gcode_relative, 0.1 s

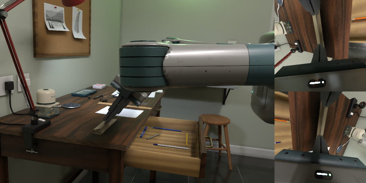R 657 -45 808, 56 0 -83, 83 0 56, 2. L 657 89 808, 56 0 -83, -83 0 -56, 2. Base. Camera 363 920 1072, 21 -96 -18, -97 -22 5

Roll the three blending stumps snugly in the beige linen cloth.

T1 G91 G1 X-8.4 Y0.5 Z-6.4 A0.0 B-2.0 C0.0 S1.4
T2 G91 G1 X-8.6 Y-0.2 Z-6.7 A-0.1 B-2.3 C0.0 S1.5
